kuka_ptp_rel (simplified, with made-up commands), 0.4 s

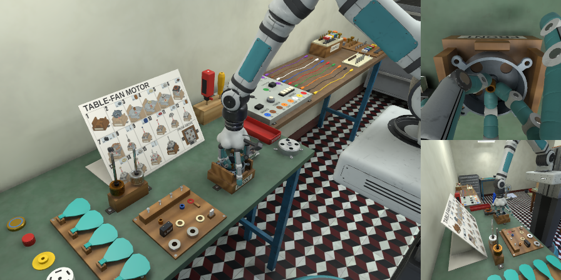R joints -12 49 109 1 26 -25, 520 103 60, -5 0 -100, 81 59 -4, 8, tips 0 -12 146, 89 -29 145, 8 9 146, -7 10 146, -90 -29 145. Torso joints 798. Base. Camera 4 819 761, 54 -62 -57, -74 -68 4

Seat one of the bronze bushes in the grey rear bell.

PTP_REL {A1 -0.24, A2 -0.46, A3 1.45, A4 -0.89, A5 -2.68, A6 1.09}
GRIP(0.0)
